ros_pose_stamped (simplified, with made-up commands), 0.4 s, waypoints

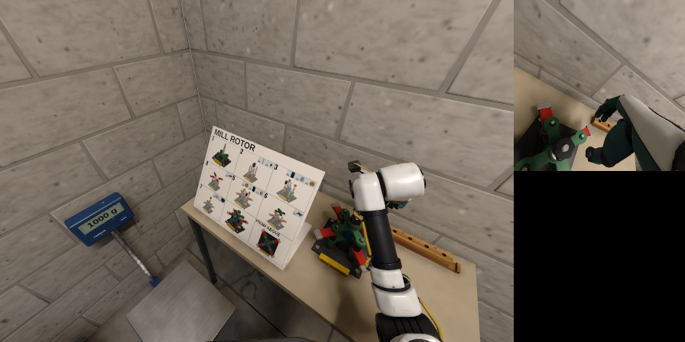R 454 -387 206, 0 0 -100, 68 -73 0, 54, tips 14 12 125, 24 80 126, 7 81 125, -10 40 62, -22 39 58. Base. Camera 78 -6 696, 76 -3 -65, -4 -100 0
pose: {position: {x: 0.4543, y: -0.3872, z: 0.2064}, orientation: {x: 0.931, y: 0.366, z: -0.003, w: 0.001}}
gripper: {position: 0.0536}
thumb: {thumb_x: 0.0140, thumb_y: 0.0119, thumb_z: 0.1246}
index: {index_x: 0.0242, index_y: 0.0803, index_z: 0.1256}
middle: {middle_x: 0.0065, middle_y: 0.0805, middle_z: 0.1251}
ring: {ring_x: -0.0099, ring_y: 0.0404, ring_z: 0.0619}
little: {little_x: -0.0218, little_y: 0.0394, little_z: 0.0580}
base: {forward: 0.0000, left: 0.0000, turn_left: 0.000}

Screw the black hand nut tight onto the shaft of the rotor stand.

pose: {position: {x: 0.4562, y: -0.4625, z: 0.2033}, orientation: {x: 0.931, y: 0.366, z: -0.002, w: 0.001}}
gripper: {position: 0.0528}
thumb: {thumb_x: 0.0144, thumb_y: 0.0123, thumb_z: 0.1247}
index: {index_x: 0.0242, index_y: 0.0806, index_z: 0.1256}
middle: {middle_x: 0.0066, middle_y: 0.0807, middle_z: 0.1250}
ring: {ring_x: -0.0099, ring_y: 0.0404, ring_z: 0.0647}
little: {little_x: -0.0216, little_y: 0.0396, little_z: 0.0593}
base: {forward: 0.0000, left: 0.0001, turn_left: 0.000}
